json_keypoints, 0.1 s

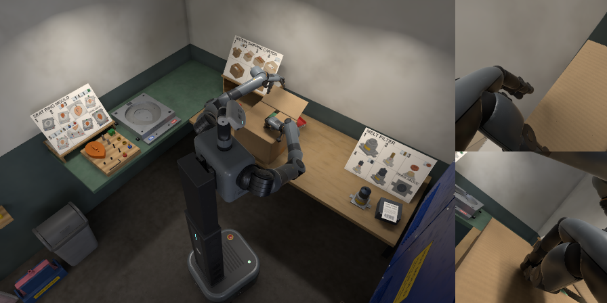R 543 266 223, -4 58 -82, -8 81 58, 0, tips 16 46 121, 24 52 125, 6 52 125, -13 50 120. L 746 427 340, 25 3 -97, -96 16 -24, 96, tips 17 13 122, 29 -102 125, 6 -107 125, -18 -107 121. Base. Camera -487 -825 1694, 37 55 -75, 82 -57 -2
{"right": {"points": [548.1, 196.9, 321.4, 543.8, 257.8, 217.6, 542.3, 274.1, 229.1], "thumb": [15.5, 46.1, 121.1], "index": [23.9, 52.1, 125.3], "middle": [5.6, 52.1, 125.1], "ring": [-12.8, 49.9, 120.1]}, "left": {"points": [715.4, 422.5, 456.1, 690.1, 435.9, 326.0, 801.0, 417.2, 354.1], "thumb": [17.0, 12.9, 121.9], "index": [28.7, -102.1, 124.7], "middle": [5.6, -106.9, 124.6], "ring": [-18.0, -107.0, 121.0]}, "base": [0.0, 0.0, 0.000]}

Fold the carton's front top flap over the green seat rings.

{"right": {"points": [549.5, 197.8, 316.5, 545.4, 258.3, 212.4, 543.9, 274.6, 223.9], "thumb": [15.5, 42.1, 121.1], "index": [23.9, 51.0, 124.3], "middle": [5.6, 51.1, 124.2], "ring": [-12.8, 50.9, 121.1]}, "left": {"points": [730.4, 432.5, 456.8, 704.7, 437.0, 326.1, 816.9, 434.2, 355.5], "thumb": [16.8, 12.8, 122.0], "index": [29.3, -106.9, 122.6]}}
